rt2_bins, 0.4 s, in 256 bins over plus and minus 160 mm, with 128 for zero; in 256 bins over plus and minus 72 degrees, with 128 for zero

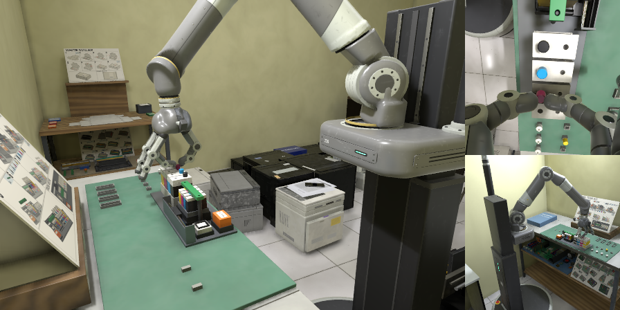R 522 -268 109, -3 -1 -100, 99 13 -3, 6, tips 0 -18 158, 30 107 170, 0 12 160, -30 107 170. Camera 650 628 394, -31 -91 -28, -94 33 -3

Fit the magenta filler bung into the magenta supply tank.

0 128 128 122 128 128 128 255 128 129 127 128 127 129 128 126 127 128 127 129
